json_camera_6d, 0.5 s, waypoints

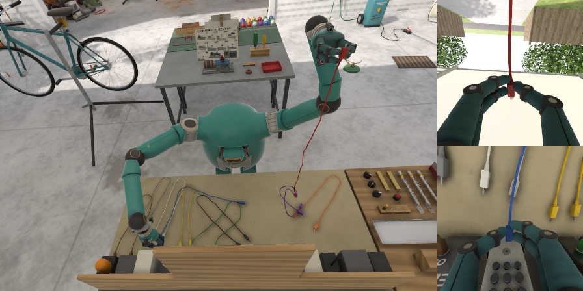R -298 484 1127, 17 73 67, 98 -17 -5, 5, tips 0 -13 145, 12 8 146, -12 10 147. L 318 -237 615, -4 68 -73, 99 -4 -9, 5, tips 0 13 145, 12 -8 146, -12 -10 147. Base. Camera 2038, -10 -67 -74
{"right": {"position": [-0.298, 0.484, 1.127], "rotation": [-0.077, -0.664, 0.744, 0.983, -0.174, -0.054], "gripper": 0.005, "thumb": [0.000, -0.013, 0.145], "index": [0.012, 0.008, 0.146], "middle": [-0.012, 0.010, 0.147]}, "left": {"position": [0.318, -0.237, 0.615], "rotation": [0.092, 0.729, 0.678, 0.995, -0.039, -0.093], "gripper": 0.005, "thumb": [0.000, 0.013, 0.145], "index": [0.012, -0.008, 0.146], "middle": [-0.012, -0.010, 0.147]}, "base": [0.000, 0.000, 0.000]}

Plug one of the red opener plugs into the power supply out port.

{"right": {"position": [-0.300, 0.491, 1.122], "rotation": [-0.074, -0.663, 0.745, 0.984, -0.172, -0.055], "gripper": 0.000, "thumb": [0.000, 0.007, 0.135], "index": [0.012, -0.007, 0.139], "middle": [-0.012, -0.007, 0.138]}, "left": {"position": [0.318, -0.237, 0.615], "rotation": [0.092, 0.729, 0.678, 0.995, -0.039, -0.093], "gripper": 0.000, "thumb": [0.000, -0.007, 0.135], "index": [0.012, 0.006, 0.139], "middle": [-0.012, 0.007, 0.139]}, "base": [0.000, 0.000, 0.000]}
